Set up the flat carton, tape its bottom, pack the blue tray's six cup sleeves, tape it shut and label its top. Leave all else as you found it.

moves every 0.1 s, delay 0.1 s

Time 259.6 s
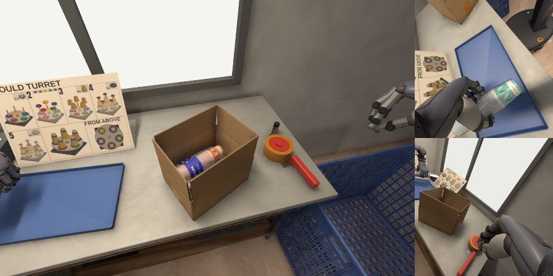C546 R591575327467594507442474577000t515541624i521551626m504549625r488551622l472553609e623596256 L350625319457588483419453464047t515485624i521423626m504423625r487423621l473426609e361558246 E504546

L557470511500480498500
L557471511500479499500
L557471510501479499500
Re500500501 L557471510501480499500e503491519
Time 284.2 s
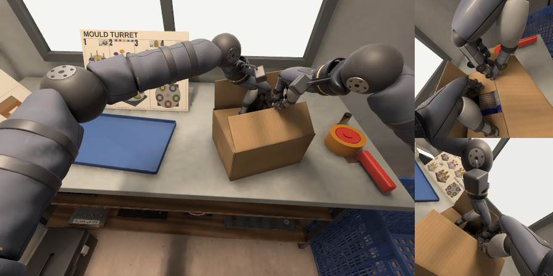C546 R546580353493597523469476592000t514543624i521551626m504552626r488547622l472549609e616579281 L535597365504599489413498450090t515506625i521401625m504401625r487400621l472400605e443550319 E504546

R500513504515499504500t501487501i500512501m500511500r500513500l500516500
R500512506517498504500i500512500m500511500r501508499 Lt501498500
R500512506516496503500t500490502m500508500r500508500
R500513505514492500500t499491501m500503500r500506500l501503500 Lm500500499
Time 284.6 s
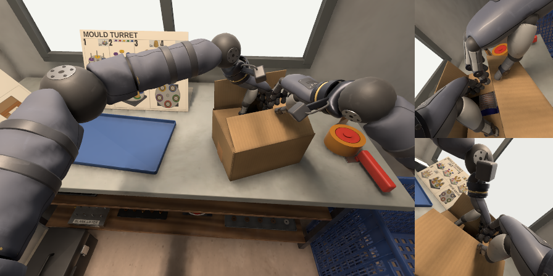C546 R546583355487589544469455584011t516535623i521562626m504561625r488559621l472564609e620585272 L535597365504599489414498450090t515506624i521401625m504401625r487400621l472400605e443550319 E504546

R501514502510488496500t498491501
R502515498506485492500t498491501
R503514496503484490500t497491502i500499500 Lm500500501
R504513495501484489500t498491502 Lt500498501
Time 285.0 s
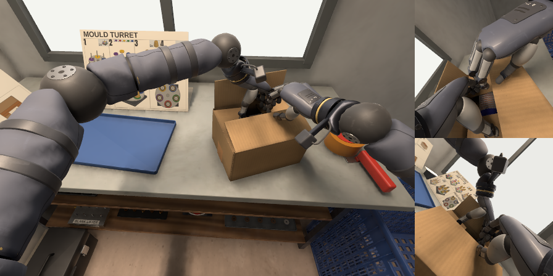C546 R545588356483582555454445569017t516532623i521565625m504564625r488565621l473567609e624586264 L535597365504599489414498450090t515506624i521401625m504401624r487400621l472400605e443550319 E504546

R504512494500485489500t498490502
R504511494500486490500
R504512494499488492500t500490502
R504513494499492495500
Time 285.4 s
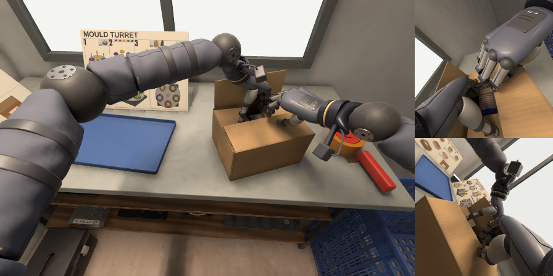C546 R547592353485584552431453555018t513531624i521564625m504564625r488565621l473567609e628579262 L535597365504599489414498450089t515505625i521401625m504401625r487400621l472400605e443550319 E504546

Rt502490502
R502508499499499499500t503487503
Rt504485503
Rt505484503 Lt500499500m500500501
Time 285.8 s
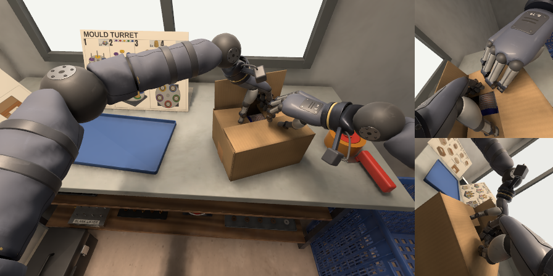C546 R547593351485584552425456550015t511534623i521564625m504564625r488565621l473567609e629578260 L535597365504599489414498450089t515505625i521401625m504401625r487400621l472400605e443550319 E504546

Rt506482503 L499500500t500504499i500496500m500494501r500495500l500497498
Rt507481503 L499486500t500505499m500493500
Rt507480503 L498471501500501500500t500506499i500496500m500493500
Rt508480503 L494464504502504498500
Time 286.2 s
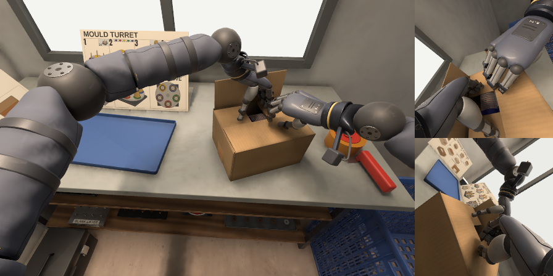C546 R548593351485584552425456549016t512534623i521564625m504564625r488565621l473567609e629578260 L535592365504599489414497450096t515509624i522397625m504395626r487396622l472398603e443549319 E504546

Rt508479503 L487466507504507496500m500500499e488489499
Rt509479504 L478475512507512494500m500502499l499498499e479498499
Rt509479503 L471483515509515492500e474509500
Rt509479503 L468488517509517491500m500501500e474515499
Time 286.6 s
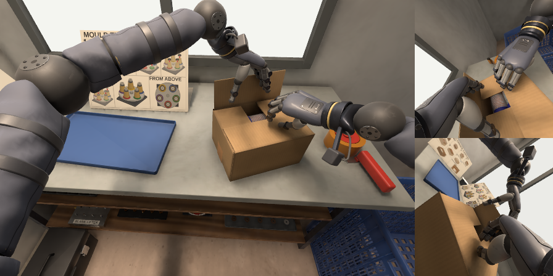C546 R548593352485584552425456549018t513532624i521564625m504564625r488565621l473567609e629578261 L527580368509599496407507463096t515511623i521397625m504395625r487395621l473396602e438546319 E504546

Rt509479503 L468488518509517490500
Rt510479503 L469489517509517491500l501502502
L470491518510516491500
Rt510478502 L472498519509515492500l500501501
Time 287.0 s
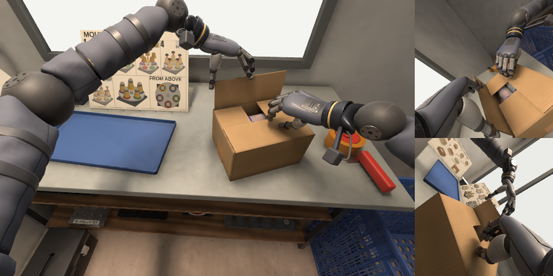C546 R548593351485584552425456549019t514531624i521564625m504564625r488565621l473567609e629577260 L514574376524597506404525490096t515511623i521397625m504396625r487395621l472396602e428552318 E504546

L476508520507512494500
L486521519503507497500
Rt510478502 L495529513
Rt511478502 L503521498e493509497
